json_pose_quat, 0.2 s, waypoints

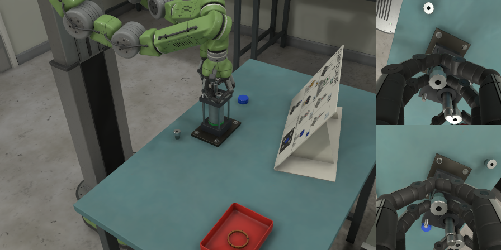R 611 -46 187, 1 0 -100, -91 -40 -1, 0, tips 19 -9 142, 18 3 140, -18 18 146, -18 -18 146. L 533 51 188, 0 0 -100, 92 40 0, 0, tips 18 8 142, 18 -3 140, -18 -18 146, -18 18 146. Base. Camera 1224 -984 935, -50 62 -61, 81 59 -5
{"right": {"position": [0.611, -0.046, 0.187], "rotation": [0.002, -0.838, 0.546, -0.003], "gripper": 0.000, "thumb": [0.019, -0.009, 0.142], "index": [0.018, 0.003, 0.140], "middle": [-0.018, 0.018, 0.146], "ring": [-0.018, -0.018, 0.146]}, "left": {"position": [0.533, 0.051, 0.188], "rotation": [0.001, -0.549, -0.836, -0.001], "gripper": 0.000, "thumb": [0.018, 0.008, 0.142], "index": [0.018, -0.003, 0.140], "middle": [-0.018, -0.018, 0.146], "ring": [-0.018, 0.018, 0.146]}, "base": [0.000, 0.000, 0.000]}

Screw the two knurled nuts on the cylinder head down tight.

{"right": {"position": [0.603, -0.047, 0.189], "rotation": [-0.001, -0.684, 0.730, 0.001], "thumb": [0.019, -0.007, 0.142], "index": [0.018, 0.001, 0.140], "middle": [-0.018, -0.001, 0.139], "ring": [-0.018, 0.000, 0.139]}, "left": {"position": [0.541, 0.052, 0.188], "rotation": [0.001, -0.732, -0.681, -0.001], "thumb": [0.018, 0.006, 0.141], "index": [0.018, 0.000, 0.139], "middle": [-0.018, 0.002, 0.138], "ring": [-0.018, 0.000, 0.139]}}
